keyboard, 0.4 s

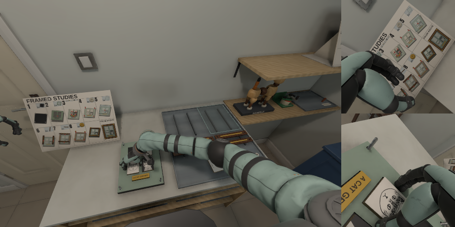R -184 636 289, 0 100 -1, -98 0 -19, 62, tips 13 3 105, 20 77 106, 5 76 105. L -524 356 257, 0 100 0, -5 0 -100, 30, tips 12 -18 104, 17 -61 105, 4 -61 105. Base. Head -12 42. Camera 667, 0 69 72, 100 -1 0

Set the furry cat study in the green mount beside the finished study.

R> d2 r24 z2 thumb 0 2 0
